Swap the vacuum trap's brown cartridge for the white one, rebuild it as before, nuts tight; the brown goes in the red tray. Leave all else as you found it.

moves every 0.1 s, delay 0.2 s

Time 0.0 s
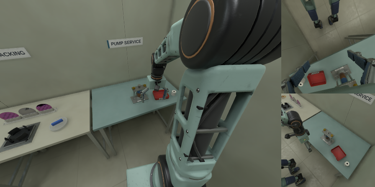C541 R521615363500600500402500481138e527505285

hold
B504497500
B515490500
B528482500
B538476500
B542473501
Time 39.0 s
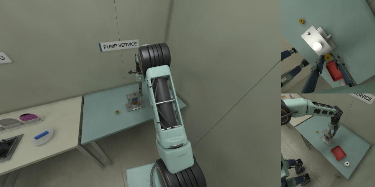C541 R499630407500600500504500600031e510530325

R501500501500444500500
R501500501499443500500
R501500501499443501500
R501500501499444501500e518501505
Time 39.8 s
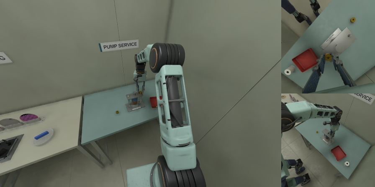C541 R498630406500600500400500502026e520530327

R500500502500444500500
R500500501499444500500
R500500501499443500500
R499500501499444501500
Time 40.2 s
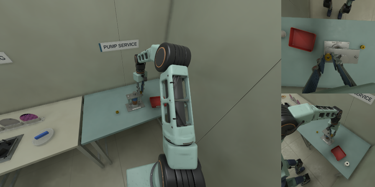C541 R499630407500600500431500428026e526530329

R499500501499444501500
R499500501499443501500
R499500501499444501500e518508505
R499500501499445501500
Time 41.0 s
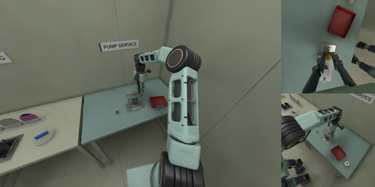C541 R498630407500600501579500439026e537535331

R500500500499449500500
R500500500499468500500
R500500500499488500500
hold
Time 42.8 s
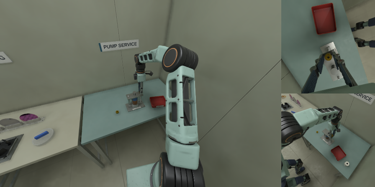C541 R498630407500600500514500401037e533533331

R500500500501556500500
R499500500500556500500
R500500500500556500500
R500500500500555499500
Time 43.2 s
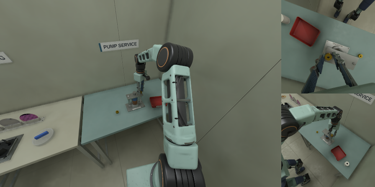C541 R498630407500600500436500423037e527531329

R500499499500556499500
R500500500500556500500
R501500500500556500500e491499498
R500500500500556500500
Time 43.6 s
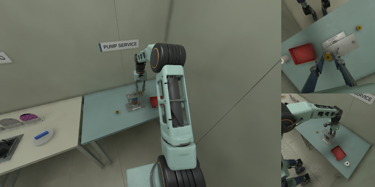C541 R498630407500600500400500496037e521530327

R500500500500555499500
R500500500500555499500
R500500500501556500500
R500500500501556500500
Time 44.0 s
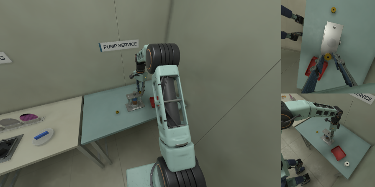C541 R498630407500600500430500572037e516530326

R500500500500548500475
R500501500500510500500
R500500500500468500500
R501499500500448500500
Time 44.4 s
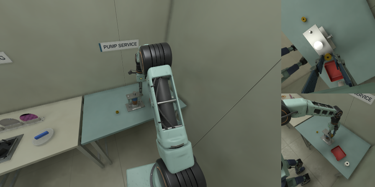C541 R498630407500600500502500600036e510530325

R501499501500443500500
R501499501500443500500
R501499501500444500500
R501499501500444500500
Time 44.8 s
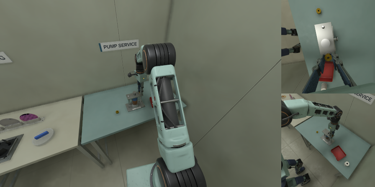C541 R498630407500600500443500582027e514529326

R501499502500444500500e517502504
R500499502500444500500
R500499502499444500500
R500499502499444500500
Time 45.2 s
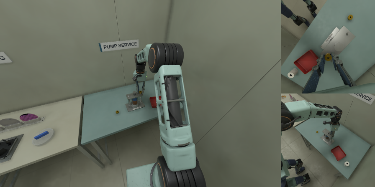C541 R498630406500600500401500513026e520529327

R500499502500444501500
R500499502500444501500
R499499502500444501500
R499499501500443501500
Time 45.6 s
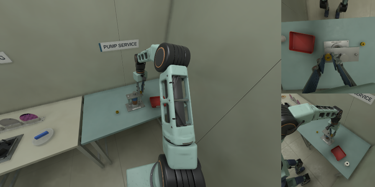C541 R499630406501600500424500435026e526531329

R499500501500444501500
R499500501499443501500
R499500501499444501500
R499500500499444501500
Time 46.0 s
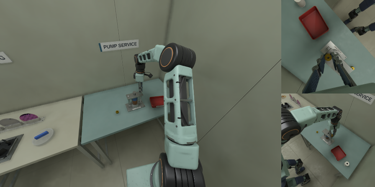C541 R499630407501600501498501400026e531532330

R499500500499445501500e516509507
R499500500498444500500
R499500500498444500500
R499500500499445500500
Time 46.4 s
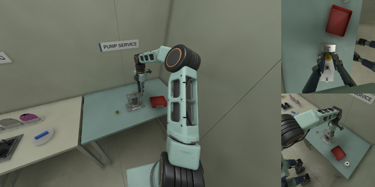C541 R499630407500600501572500431026e537534331

R500500499499448500500
R500500499499467500500
hold
hold
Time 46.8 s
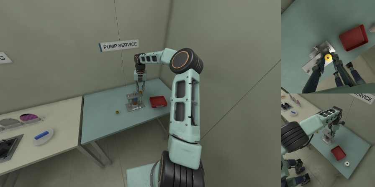C541 R498630407500600500600500506026e542538333

hold
R500500499500523500510
R500500499500546500500
R500500499500555499500
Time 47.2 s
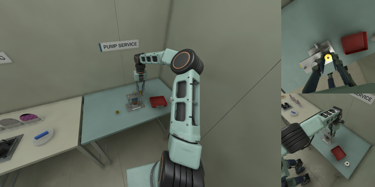C541 R498630407500600500599500516026e543539334

R500499501500556499500
R500499501500556500500e490495498
R500499500500556500500
R501500500500555500500
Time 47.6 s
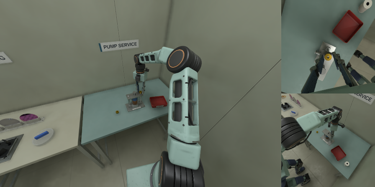C541 R498630407500600500583500444037e538535332

R499500500500556500500
R500500500500556499500
R500500500501555499500
R500500500501556499500
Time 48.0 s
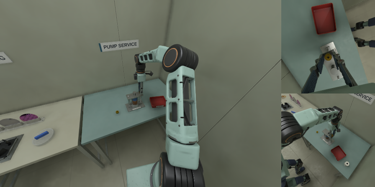C541 R498630407500600500514500401037e533533330

R500499500500555500500
R500500500500556500500
R500500500500556500500
R500500500500556500500
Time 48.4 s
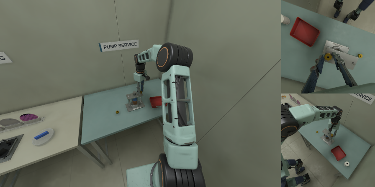C541 R499630407500600500436500423037e527531329

R500500500500555500500
R500500500500555499500
R500500500500556499500
R500500500501556499500e490499497
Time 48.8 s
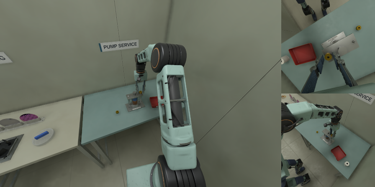C541 R498630407500600500400500496037e521530327

R500500500501555500500
R500500500500556500500
R500500500500555500500
R500500500500556499500
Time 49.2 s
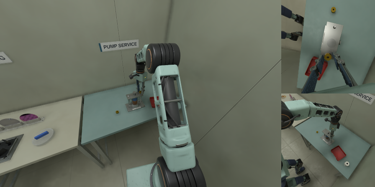C541 R498630407500600500431500572037e516529326

R500500500500556500500
R500500500500555500500
R500500500500551499500
R499500500501532499500
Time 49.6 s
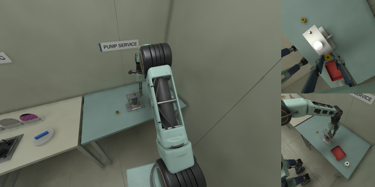C541 R498630407500600500507500600037e510530325

R500500500501512500500
hold
hold
R499500500
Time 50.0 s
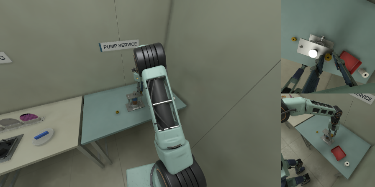C541 R499630407500600500554500584037e507530324

hold
hold
R499500499
hold
hold
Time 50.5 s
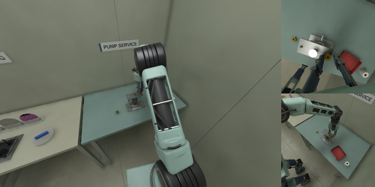C541 R498630407500600500554500584037e507530324

hold
R500500500500477500475
R500500500499454500500
R501500501499445500500
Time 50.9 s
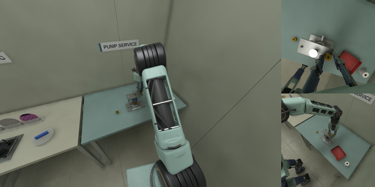C541 R498630407500600500554500584037e507530324

R500501501500444500500
R500501500500445500500
R500501500500445501500
R500501500499444501500
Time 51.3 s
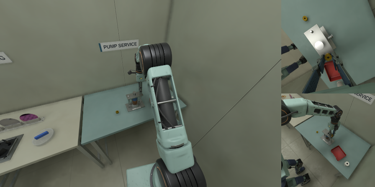C541 R498630407500600500481500598027e511529325

R500501501499445500500
R500501501500444501500
R500501501500444501500e517502504
R499501501499444500500
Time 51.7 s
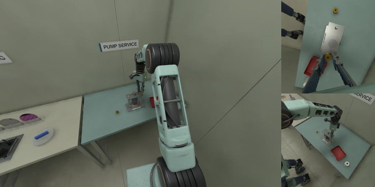C541 R498630407500600500414500552026e517529326

R499501501499445500500
R499501501500444501500
R499501501500443501500
R499501501499444501500
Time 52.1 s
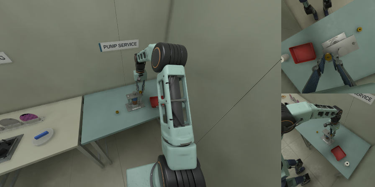C541 R498629406501600500404501472026e523530328

R499501501499444501500
R498501501499445501500
R498501501499444501500
R498501500499444501500
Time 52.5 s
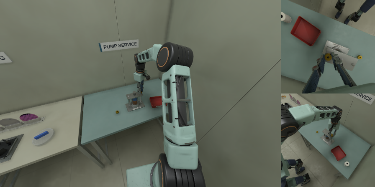C541 R499629407501600500457501410026e528531329

R498501500499444501500e517508506
R498501500498444501500
R499500500498444500500
R499500500499445500500
